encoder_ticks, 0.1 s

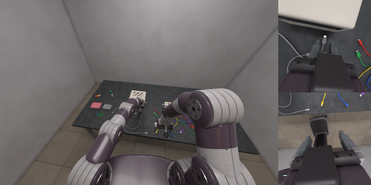R joints -8 -3 37 121 0 25 8, 314 -156 1049, 0 0 -100, 0 -100 0, 94. L joints -19 85 5 43 -10 26 20, 659 -2 854, 38 -5 -92, -13 -99 0, 34. Torso joints 810. Camera 26 0 1690, 72 1 -69, 2 -100 0
1962,2011,2470,3426,2048,2334,2134,94,1829,3010,2100,2534,1932,2345,2273,34,810

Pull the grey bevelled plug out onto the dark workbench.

1962,2010,2470,3426,2048,2333,2134,94,1824,2873,2157,2660,1911,2305,2300,34,810
